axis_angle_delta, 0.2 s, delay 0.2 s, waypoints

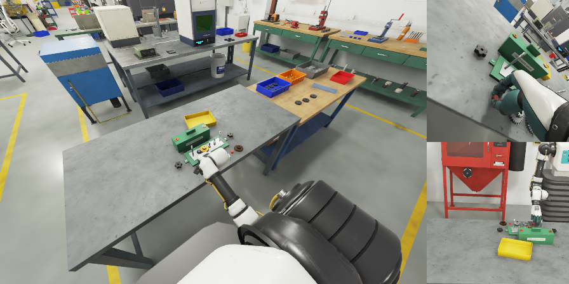R 442 -264 17, 0 0 -100, 100 1 0, 7, tips 15 35 124, 24 56 126, 7 57 125, -10 40 61, -21 40 55. Base. Head -36 47. Camera 55 -50 709, 55 -39 -74, -58 -81 0

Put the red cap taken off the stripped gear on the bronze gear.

position: 0.1 0.0 0.9; rotation: -0.11 -0.07 0.99 0.5; gripper: 0.0; thumb: 0.1 1.2 -0.4; index: -0.1 -0.6 -0.3; middle: 0.0 -0.7 -0.3; ring: 0.0 0.0 -0.3; little: 0.0 0.0 -0.2
base: 0.0 0.1 0.0
head: 0.6 -0.2
